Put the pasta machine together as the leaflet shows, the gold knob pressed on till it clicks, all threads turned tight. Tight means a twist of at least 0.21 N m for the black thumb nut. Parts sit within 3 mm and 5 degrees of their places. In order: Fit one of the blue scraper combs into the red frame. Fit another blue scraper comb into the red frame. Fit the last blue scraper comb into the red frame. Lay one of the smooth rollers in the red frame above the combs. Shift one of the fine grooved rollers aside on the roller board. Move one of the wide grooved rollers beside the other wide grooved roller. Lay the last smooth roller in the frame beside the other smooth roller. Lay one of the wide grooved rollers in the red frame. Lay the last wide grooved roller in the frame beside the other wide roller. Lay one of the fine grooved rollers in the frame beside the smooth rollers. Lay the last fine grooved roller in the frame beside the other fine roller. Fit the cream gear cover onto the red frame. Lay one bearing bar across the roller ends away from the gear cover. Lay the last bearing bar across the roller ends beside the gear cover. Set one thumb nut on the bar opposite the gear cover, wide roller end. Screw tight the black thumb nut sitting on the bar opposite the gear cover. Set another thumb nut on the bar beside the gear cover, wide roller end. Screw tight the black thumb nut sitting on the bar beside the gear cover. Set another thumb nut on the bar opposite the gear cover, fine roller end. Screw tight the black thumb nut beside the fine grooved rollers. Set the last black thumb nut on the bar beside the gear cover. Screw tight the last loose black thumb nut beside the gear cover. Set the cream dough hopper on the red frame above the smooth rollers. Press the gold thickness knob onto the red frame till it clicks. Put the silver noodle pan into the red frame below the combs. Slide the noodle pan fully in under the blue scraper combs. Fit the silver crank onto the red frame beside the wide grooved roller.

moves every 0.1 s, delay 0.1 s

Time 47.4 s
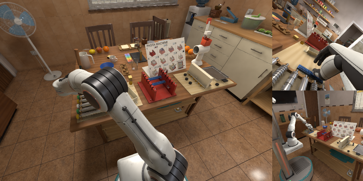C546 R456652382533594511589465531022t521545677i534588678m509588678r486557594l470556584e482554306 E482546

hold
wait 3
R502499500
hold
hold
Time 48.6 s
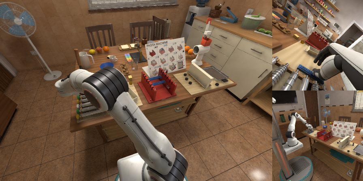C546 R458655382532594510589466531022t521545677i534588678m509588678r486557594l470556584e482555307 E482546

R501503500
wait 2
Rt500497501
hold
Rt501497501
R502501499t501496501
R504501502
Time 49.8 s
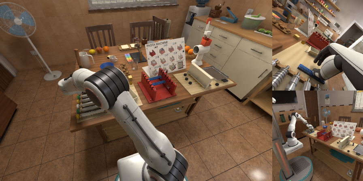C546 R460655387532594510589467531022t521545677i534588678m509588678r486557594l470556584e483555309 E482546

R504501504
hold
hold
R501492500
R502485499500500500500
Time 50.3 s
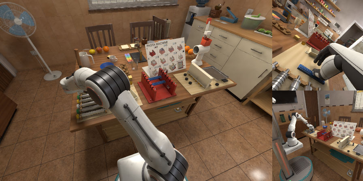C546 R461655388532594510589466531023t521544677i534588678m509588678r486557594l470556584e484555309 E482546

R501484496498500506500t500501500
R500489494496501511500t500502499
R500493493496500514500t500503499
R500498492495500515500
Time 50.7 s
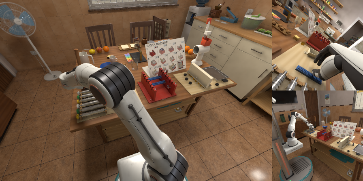C546 R460650386522597507592477532023t522544677i534588678m509588678r486557594l470556584e491549306 E482546

R500502493495500514500t499501500
R500506494496500512500
R501512496497500507500
R502514498499500503500
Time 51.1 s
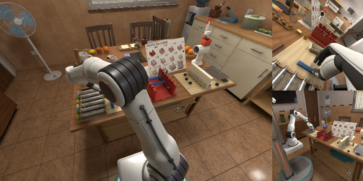C546 R458653383503600500594497533022t521545677i534588678m509588678r486557594l470556584e496545304 E482546

R501509499
hold
hold
hold
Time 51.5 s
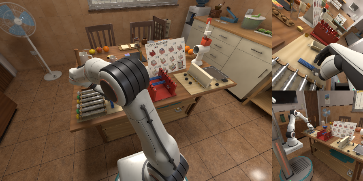C546 R459656383501600500595499533022t521545677i534588678m509588678r486557594l470556584e496545304 E482546

hold
R499495505
R496490510
R494490515
R494495515
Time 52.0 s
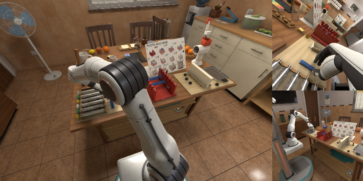C546 R457653387501600500595499533022t521545677i534588678m509588678r486557594l470556584e495546306 E482546

R497504510
R500510503
R501507499501501501500
hold
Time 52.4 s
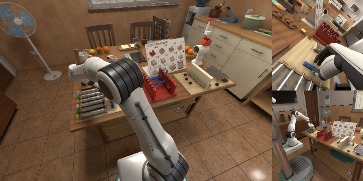C546 R456656389501600500595499532022t521545677i534588678m509588678r486557594l470556584e493549309 E482546

hold
hold
R501500500
hold
hold
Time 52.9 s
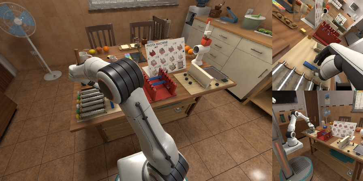C546 R455656389501600500595499532022t521545677i534588678m509588678r486557594l470556584e493549308 E482546

hold
R500502503
R499506506
R499510504
R501511501499499501500
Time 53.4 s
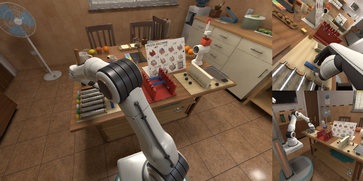C546 R455658391501600500595499532022t521545677i534588678m509588678r486557594l470556584e491550310 E482546

R501510499
R501508499
R501504499
hold
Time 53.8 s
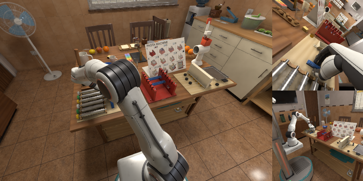C546 R455662391500600499595500532021t521545676i534588678m509588678r486557594l470556584e491551311 E482546

Rt501504500i500496500m500495500
hold
Rt501505500i500495500m500495500
Rt501500500i500498500m500500499
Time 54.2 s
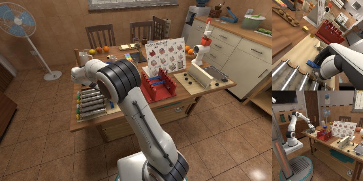C546 R455662391500600499595501533017t521546677i534585678m509585678r486557594l470556584e491551311 E482546

Rt501507498i499498499m500497498r500500498l500500499
Rt502514496i499495498m499494497r500500496l500500496
Rt502519494i498492497m499491497r500500496l501500496
Rr500500496l501501496
Rr500500496l501501496
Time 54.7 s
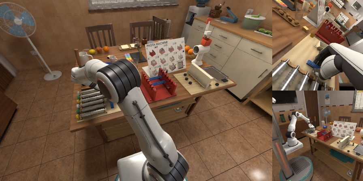C546 R454662391499600499595501533015t521547676i533584678m508583678r486557590l470556581e491551311 E482546

Rr500500496
Rr500501496l500501497
Rr499501496l500501497
hold
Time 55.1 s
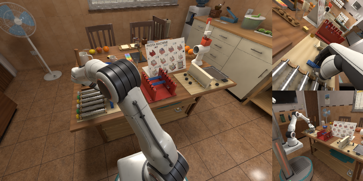C546 R454662391499600499595501533015t521548676i533584678m508583678r487557585l470557576e491551311 E482546

R503497500r499501496l500501497
R503487500
R507474500501498499500
R516465501501495500500r500502498l500501499
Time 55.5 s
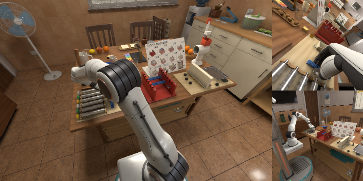C546 R455659391500600499594500533015t521548676i533584678m508584678r486558581l469559573e493549309 E482546

R525461503500492500500
R530459504500490500500
R534458504500488500500r500502499
R537459505500487499500
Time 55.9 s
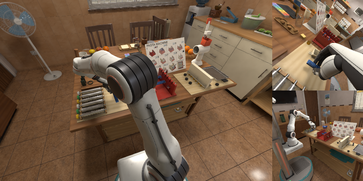C546 R468639393499600500588501548015t521548676i533584678m508584678r486560579l469560572e506539300 E482546

R541465506500486499500
R545473506500485499500
R550480506501483499500
R551488506501482500500
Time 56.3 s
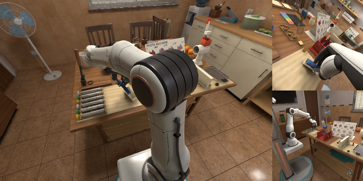C546 R484628396500600499576501565015t521548676i533584678m508584678r486561579l469560572e521533287 E482546

R552494507500482500500
R552498507501483499500
R552499507501483499500
R551500507501482500500
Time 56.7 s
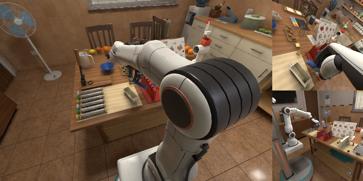C546 R507626399499600498555502584015t521548676i533584678m508584678r486561579l469560572e530531276 E482546

R551501507501483500500t501517495
R549502506501484500500
R544503506501485499500
R541505506501486499500
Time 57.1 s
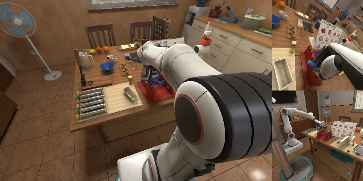C546 R528627402499600498531503595015t520548676i533584678m508584678r486561579l469560572e531531272 E482546

R538506506501488500500
R532505505501490500500
R524503503501492500500
R513501502
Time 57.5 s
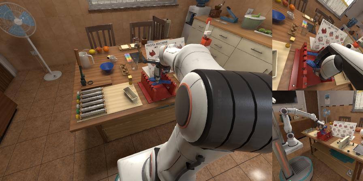C546 R544629404499600498511502599015t520548676i533584678m508584678r486561579l469560572e531531275 E482546

R504500501501499499500
hold
hold
R500499499
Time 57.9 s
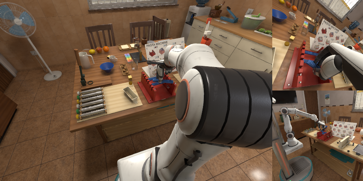C546 R545630405500600499510501599015t520548676i533584678m508584678r486561579l469560572e531531275 E482546

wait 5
R500500499
hold
hold
R499501500
R499507499499500499500
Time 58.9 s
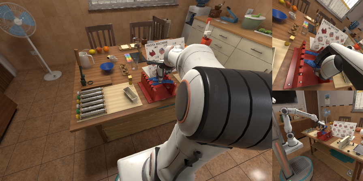C546 R545630405500600499510501599015t520548676i533584678m508584678r486561579l469560572e531531275 E482546

R499515498498500498500
R499521499
R499523499
R500521498500495500500
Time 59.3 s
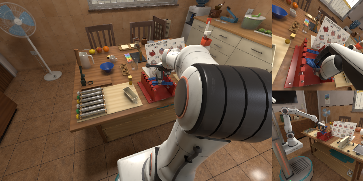C546 R545637404502600497510503599015t520548676i533584678m508584678r486561579l469560572e532531279 E482546

R500516497500490500500
R501510496500487500500t500516495i499493498
R501505496501485500500
R500502496501484500500
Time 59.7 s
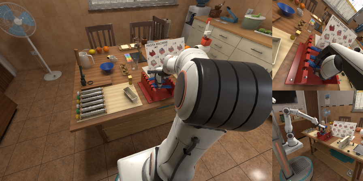C546 R545644403502600497494503600015t520548676i533584678m508584678r486561579l469560572e533532282 E482546

R500502495500483501500
R501502496500484501500
R501502497500486501500
R501505497500491501500
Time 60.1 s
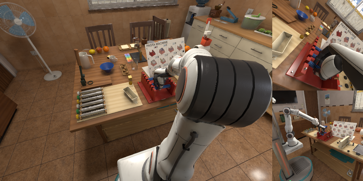C546 R545645401503600498469503595015t520548676i533584678m508584678r486561579l469560572e534532284 E482546

R501507498
R500509499
R500508499
R500505499500500500500
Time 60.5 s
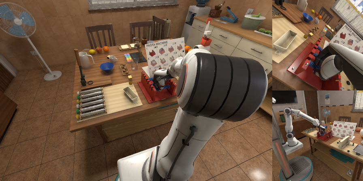C546 R545649401502600498464503593015t520548676i533584678m508584678r486561579l469560572e535532287 E482546

hold
hold
Rt500508498i500496499m500496498
Rt500499500i500499500m500499500
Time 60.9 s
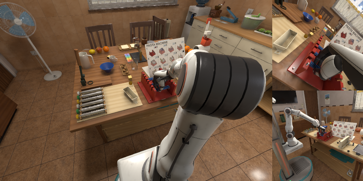C546 R545649401502600498464502593015t520548676i533584678m509584678r486561579l469560572e535532287 E482546

Ri500501500m500501500
Rt500499500i500502500m500502500
Rt500499500i500502500m500502500
hold
R500495500t500499500
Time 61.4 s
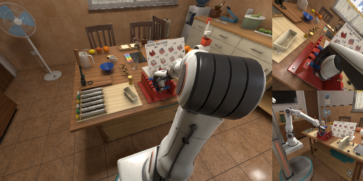C546 R545649401502600498464503593020t520545676i534587678m509586678r486561579l469560572e535532287 E482546

R500486500
R500477499m500502500r500499502l500499502
R500471499t501500500i500501500
R500471500r500497508l501497507
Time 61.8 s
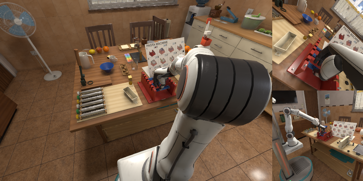C546 R545641401502600499464502593021t520545676i534587678m509588678r486560581l468559574e534532283 E482546

R500476500r500498505l502496506
R500485500r500496506l501498507
R500493500r500497505l501499505
Rl500501504
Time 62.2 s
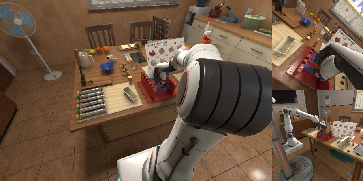C546 R545634401502600498464502593022t521545676i534588678m509588678r486555590l470555583e533531280 E482546

R500500499r500500503l500500503
Rr500501502
Rt500498501i500503501m500499499
Rt500485503i499518504m499490492
Rt500465503i498539503m499474466l501500500
